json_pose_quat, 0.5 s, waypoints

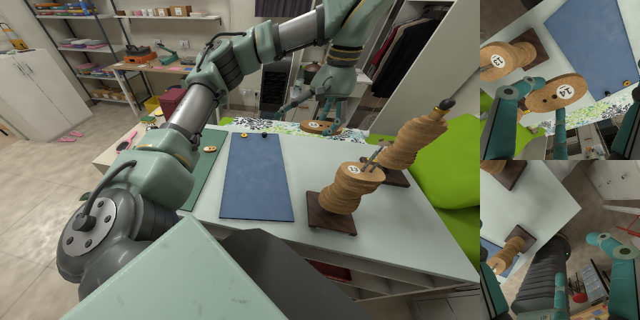R 572 -259 349, 0 0 -100, -70 -71 0, 131, tips 0 -112 126, 47 27 146, -47 27 146. L 516 161 294, 1 -1 -100, -56 83 -1, 107, tips 0 112 126, 32 -16 147, -32 -18 147. Base. Head 43 45. Camera 86 56 542, 51 48 -71, 68 -73 0
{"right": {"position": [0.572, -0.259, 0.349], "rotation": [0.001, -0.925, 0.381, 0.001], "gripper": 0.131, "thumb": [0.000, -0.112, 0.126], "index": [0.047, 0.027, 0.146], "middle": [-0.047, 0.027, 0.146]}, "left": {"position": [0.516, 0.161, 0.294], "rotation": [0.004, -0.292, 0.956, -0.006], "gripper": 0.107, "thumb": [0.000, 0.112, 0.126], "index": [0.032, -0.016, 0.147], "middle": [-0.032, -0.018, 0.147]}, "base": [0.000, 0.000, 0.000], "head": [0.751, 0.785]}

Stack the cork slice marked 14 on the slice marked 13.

{"right": {"position": [0.572, -0.261, 0.349], "thumb": [0.000, -0.111, 0.126]}, "left": {"position": [0.498, 0.042, 0.359], "rotation": [0.002, -0.266, 0.964, -0.007], "gripper": 0.092, "index": [0.011, -0.014, 0.142], "middle": [-0.010, -0.015, 0.141]}}
